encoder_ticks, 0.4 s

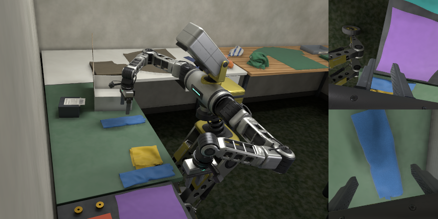R joints 92 66 -93 119 -92 87 54, 392 -268 98, 5 0 -100, -1 -100 0, 102. L joints 131 93 -118 109 -78 101 -71, 330 423 165, 0 -17 -99, 100 -1 0, 31. Torso joints 355. Base. Camera 790 1038 895, -38 -78 -50, -92 38 11
3100,2794,986,3397,1001,3036,2657,102,3544,3110,708,3292,1161,3193,1235,31,355,0,0,2048

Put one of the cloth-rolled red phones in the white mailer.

3087,2793,981,3395,988,3022,2655,102,3543,3110,708,3291,1161,3193,1235,31,355,0,0,2048
